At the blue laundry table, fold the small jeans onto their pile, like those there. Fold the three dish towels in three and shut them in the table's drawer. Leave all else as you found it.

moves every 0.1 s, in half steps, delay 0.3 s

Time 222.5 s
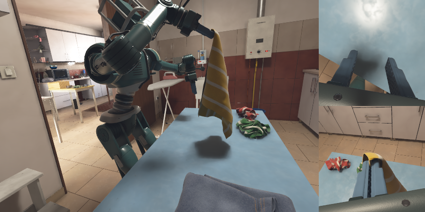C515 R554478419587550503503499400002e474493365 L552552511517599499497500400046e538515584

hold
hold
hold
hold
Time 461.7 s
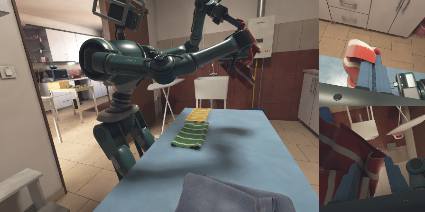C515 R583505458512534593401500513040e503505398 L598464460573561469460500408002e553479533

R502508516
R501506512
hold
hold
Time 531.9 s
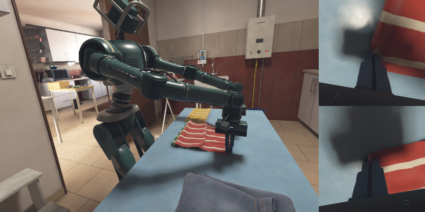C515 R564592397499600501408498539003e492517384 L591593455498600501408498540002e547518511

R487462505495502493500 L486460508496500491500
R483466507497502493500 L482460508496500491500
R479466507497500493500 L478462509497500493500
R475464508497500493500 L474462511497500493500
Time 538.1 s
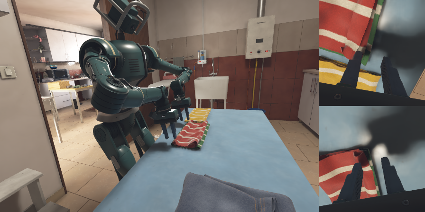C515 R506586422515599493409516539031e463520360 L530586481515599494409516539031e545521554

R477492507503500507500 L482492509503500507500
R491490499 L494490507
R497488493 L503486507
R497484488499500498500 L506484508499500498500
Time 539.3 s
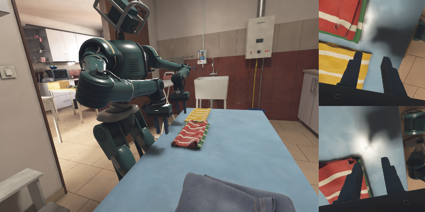C515 R497576416509600496409510539031e454513354 L528576490509600497408509539031e544514563

R493478477 L510478520
R496484484 L508484514
R499492492
hold
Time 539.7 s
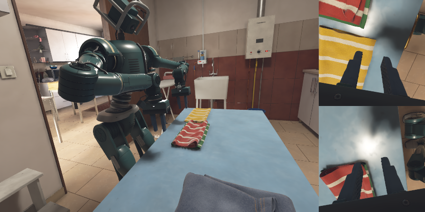C515 R494570410510599496409511539031e446508351 L531570495510599496409510539031e542509570

hold
R507502506498500501540 L503500490500498500540
R514502514499500503540 L503502481501498502540
R522504521502500504540 L507504469502500504540
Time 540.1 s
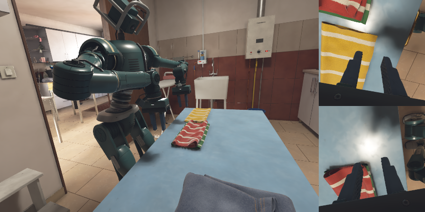C515 R494569409510599496409511539031e445507351 L531569496510599496409510539031e541509571

R528508525502500506540 L508506462502500506538
R532512530502500506535 L508510456502500506500
R533516534503500507500e554510521 L507516454502500506500
R531520533503500507500 L506520456503500507500
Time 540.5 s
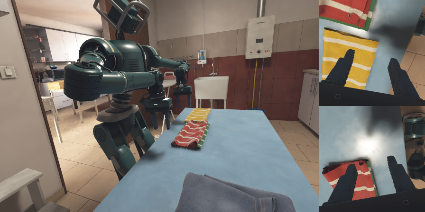C515 R499570413507600496408508539058e453509353 L533570490507600497408507539064e545510564

R527522530503500507500 L505524459503500507500
R520526527503500507500 L501526465502500506500
R514528524504500505500 L499526470500500506500
R510530524503500503500 L498530475e504510472
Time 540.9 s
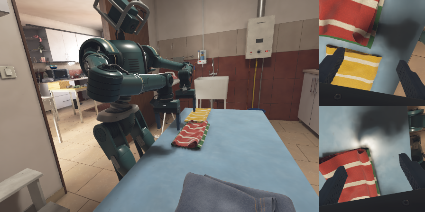C515 R506574420501600498408502539084e464512358 L534574480502600500408502539084e548514553

R508534520 L500534478
R507536517 L499536483500500500500
R505534511 L497536488
R503530507 L498530490
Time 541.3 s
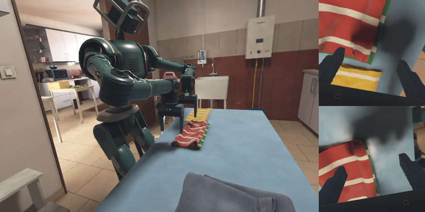C515 R508581425498600501408498539084e469517362 L534581475499600500408499539084e549517547

R502520506 L500520494
R501510502 L499510498
hold
R500500500
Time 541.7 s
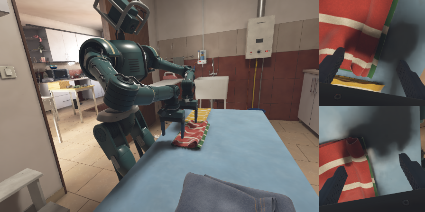C515 R509587427498600500408498539084e470520364 L533587472498600501408498539084e548520544

hold
L500500500
R500500500
R500502500 L500502500
hold
R500502500
L500502500
R500502500
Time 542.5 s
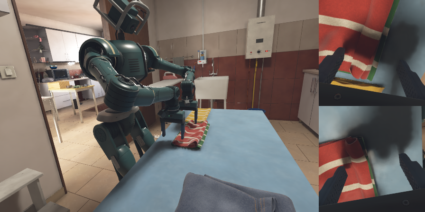C515 R509588427499600501408498539084e470520364 L533588472498600500408498539084e548521544

hold
R500502500
L500502500
R500502500
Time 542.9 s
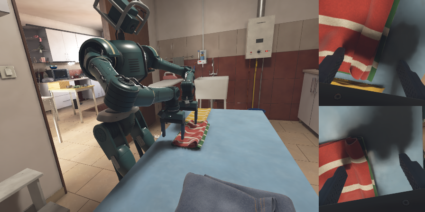C515 R509588427499600501408498539084e470521364 L533588472498600500408498539084e548521544

L500502500
hold
R500502500 L500502500
hold
hold
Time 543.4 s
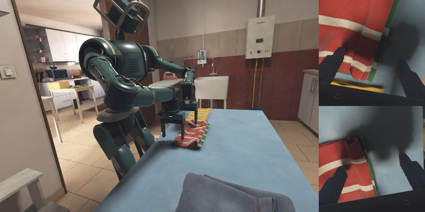C515 R509589427499600501408498539084e470521364 L533589472498600500408498539084e548521544

hold
R500502500 L500502500
R500506500 L500506500
R500508500 L500508500
R500508500 L500508500
R500506500 L500506500
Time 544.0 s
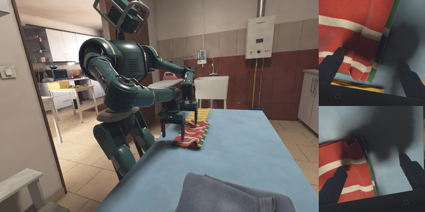C515 R509589427499600501408498539084e470521364 L533589472498600500408498539084e547521544

R500504500 L500504500
hold
R500502500 L500502500
hold
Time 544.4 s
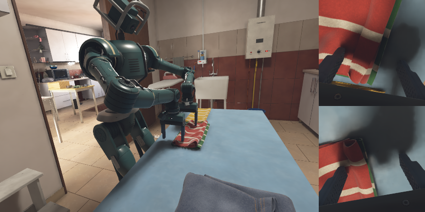C515 R509591427498600501408498539084e470522365 L533591472498600500408498539084e547522544

R500502500 L500502500
hold
R500502500 L500502500
hold
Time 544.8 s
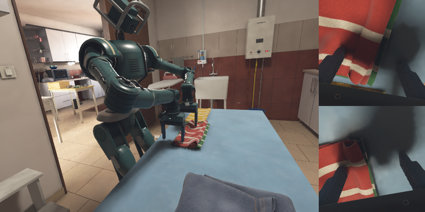C515 R509591427499600501408498539084e470522365 L533591472498600500408498539084e547522544

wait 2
R500502500 L500502500
R500504500 L500504500
R498504501 L500504500
L500504500
R500502500
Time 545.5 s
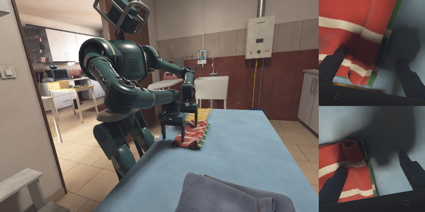C515 R509592427499600500408498539084e470522365 L533592472498600500408498539084e547522544

hold
R500504500 L500502500
R500502500
R502500499
R506502498 L504502498
R509502496 L506502498
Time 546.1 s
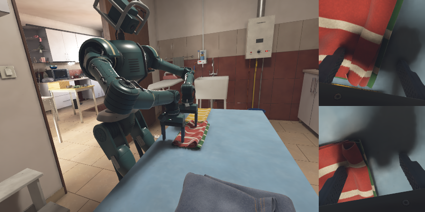C515 R509592427499600500408499539084e470522365 L533592472499600500408499539084e547523544

R511500495 L506500498
R513502495 L506500498
R511502495 L507502497
R511500495 L507502497
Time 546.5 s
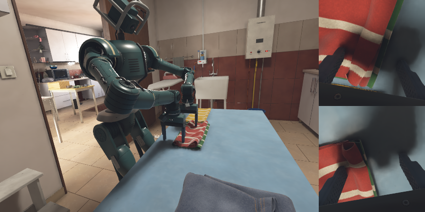C515 R510592426499600500408499539084e470522365 L534592472499600500408499539084e547522544

R511502495 L506500498
R511502495 L506500498
R511500495 L506502498
R511502495 L506502498
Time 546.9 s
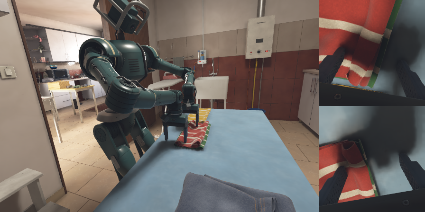C515 R513592425499600500408499539084e471522365 L535592472498600500408498539084e547522543

R511502495 L506502498
R507500497 L506502498
R504502498
R502502499
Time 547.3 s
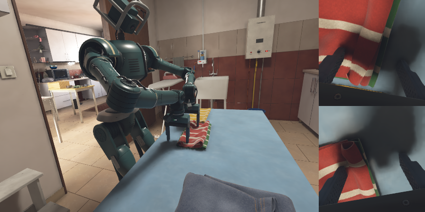C515 R515592424499600500408499539084e472522366 L536592471498600500408498539084e547522543

hold
hold
R498498501 L496498502
R493496503 L493496503502502499500
R489496505 L489496505
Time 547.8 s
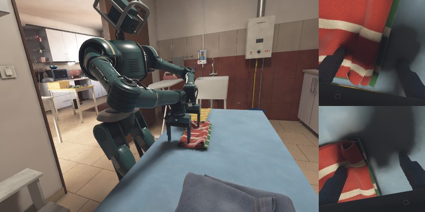C515 R516592424499600500408499539084e472521366 L537592471498600500408498539084e547522543

R485498506 L485498506
R483500507 L483500507
R485498506 L485500506
R485496506 L487496505
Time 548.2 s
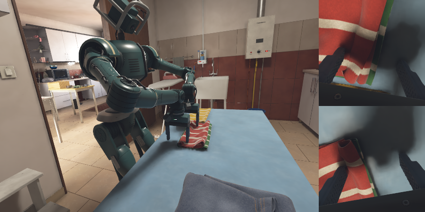C515 R514592425499600501408499539084e471521365 L534592472499600501408499539084e547522543

R487494505 L487494505
R487492505 L487494505
R487490505 L487494505
R487490505 L487492505
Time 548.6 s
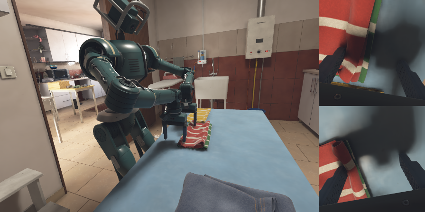C515 R510591426499600501408499539084e470522365 L531591473499600501408499539084e547522544

R489490505 L487492505
R489492505 L489492505
R487496505 L487494505
R485500506 L487496505
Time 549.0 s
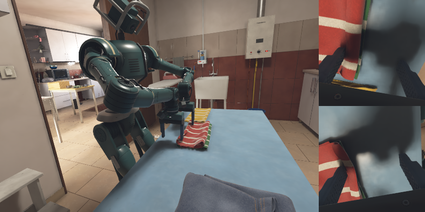C515 R508589427499600501408499539084e470521364 L528589474499600501408499539084e547522545

R485500506 L485498506
R485500506 L487500505
R485500506 L487500505
R485502506 L487500505
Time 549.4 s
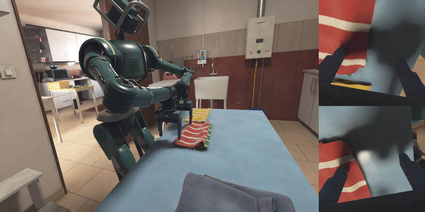C515 R505588429499600501408499539084e469522364 L526588476499600501408499539084e547522546

R485502506 L487500505
R485504506 L487500505
R487504505 L487502505
R487506505 L487504505
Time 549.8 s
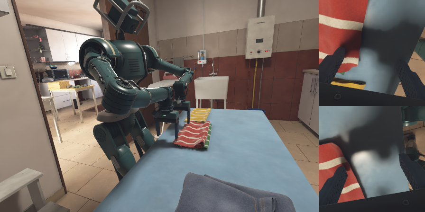C515 R502588430499600500408498539084e468522364 L523588477499600501408499539084e546523546

R487506505 L487502505
hold
L498500501
hold
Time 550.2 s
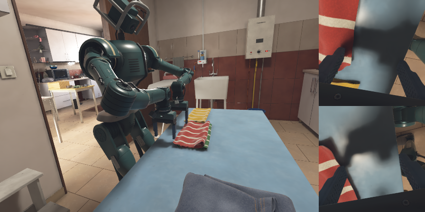C515 R499589431499600501408499539084e467523364 L520588478499600501408499539084e546524547

hold
R502498499500500500460 L502500499500500500460
R503496497500500500460 L504498498500500500460
R507494495500500500460 L506496500500500500460
R510494494500500500460 L509494501499500498460
R512492493499500498460 L511494500497500499460
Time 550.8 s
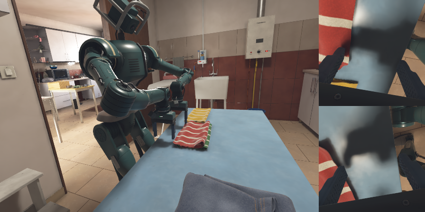C515 R499589431499600501408498539077e467523364 L520588478499600501408499539077e546524547

R514492492499500498467 L512494497497500499466
R514492492 L513496499499500498500
R513494490 L513496499
R513496490499500498500 L513496499499500498500
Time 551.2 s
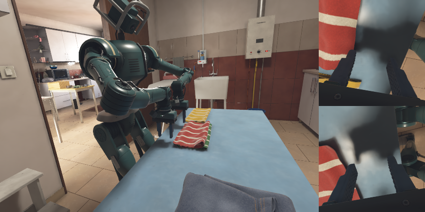C515 R501588430499600500408499539041e468522363 L522587478500600500408500539041e546523548

R513498490 L513498499
R514498492499500498500 L513500499499500498500
R514498492 L512500497498500496500
R513500490 L512500497
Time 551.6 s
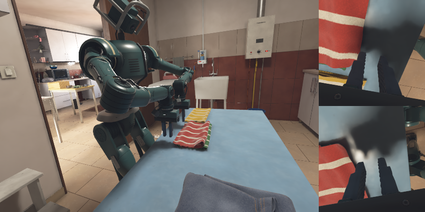C515 R504586428500600500408500539021e468521363 L525586478501600500408501539021e546522548

R513500490499500498500 L513500499499500498500
R513502490 L513502499
R513504490499500498500 L513504499499500498500
R511506491499500498500 L510504498
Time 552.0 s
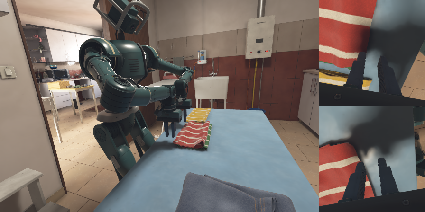C515 R507586426501600500408501539021e468520363 L527586477503600499408503539021e546521549

R510506492 L508504499499500498500
R506504493 L506504500
R505502496 L504504500
R504502498499500498500
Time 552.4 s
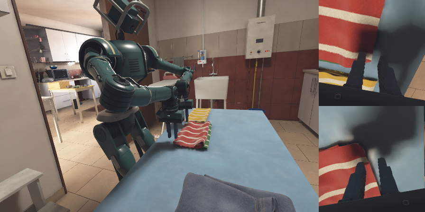C515 R509587424502600499408502539021e467520362 L530587477504600498408504539021e546521549

hold
hold
L500500500
hold
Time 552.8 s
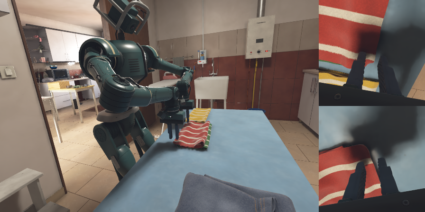C515 R510588423503600499408503539021e467520362 L531588477504600498408505539021e546521549

R500502500 L500504500
R500506500 L500508500
R500512500 L500512500
R500516500 L500514500
R500516500 L500516500499500498500
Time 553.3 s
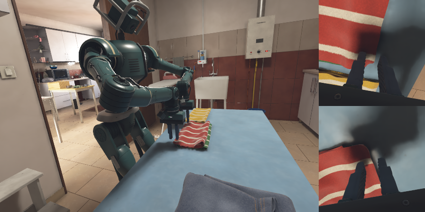C515 R510588423503600499408503539021e467520362 L531589477504600498408505539021e546522549

R500514500 L500514500
R498512501 L500512500
R500510500 L500510500
hold
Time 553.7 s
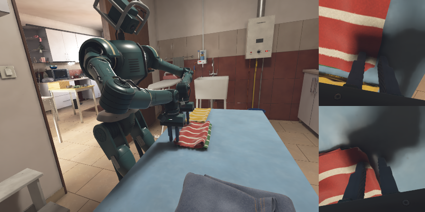C515 R510592423503600499408503539021e467522363 L531592477505600498408505539021e546523549

hold
hold
hold
hold
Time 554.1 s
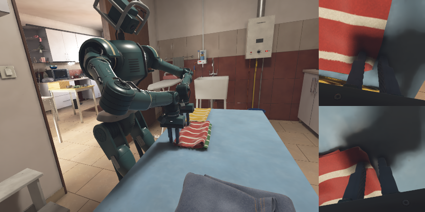C515 R510593423503600499408503539021e467522363 L531593477505600498408505539021e545524549

R500500500
R500502500 L500502500
R500504500 L500504500
R500506500 L500506500
hold
R500506500
hold
R500504500
hold
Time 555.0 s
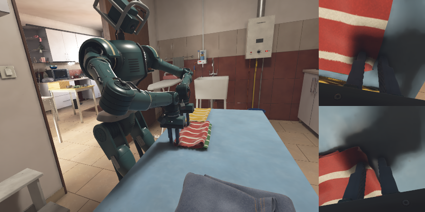C515 R510593423503600498408504539021e467522363 L531593477505600498408506539021e545524549

hold
R502504499500500500479 L502504499501500502479
R504504498 L506504498
R507502497 L506504498
R506502498 L506504498
R504504498 L504504498
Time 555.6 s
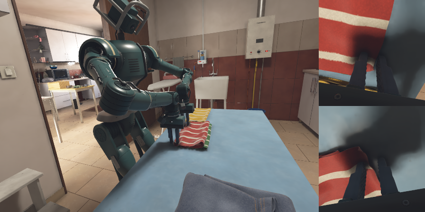C515 R511593423504600498408504539011e467522363 L531593476505600498408506539007e545524549

R503504497 L504504500
R503502497 L504502500
L504502500500500500500
L502504499
